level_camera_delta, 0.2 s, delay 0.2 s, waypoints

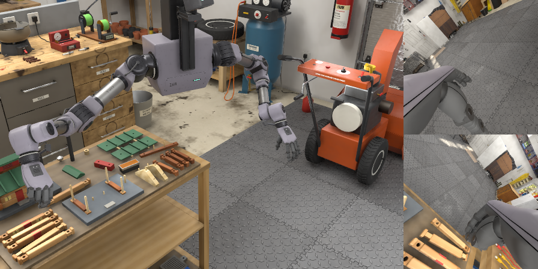R -530 846 1048, -18 97 -16, 74 3 -68, 0, tips 15 43 123, 21 56 125, 5 54 124, -11 40 64, -27 37 58. L 416 1111 1767, 0 100 0, -45 0 89, 96, tips 15 12 123, 26 -105 124, 5 -106 125, -16 -106 122, -40 -102 103. Base. Camera 1755, 0 49 87, 100 1 0

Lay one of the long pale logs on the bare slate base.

R519572483499500507523t500485502i501509500m500511502r500500502l500501501 L500499500 B500500500
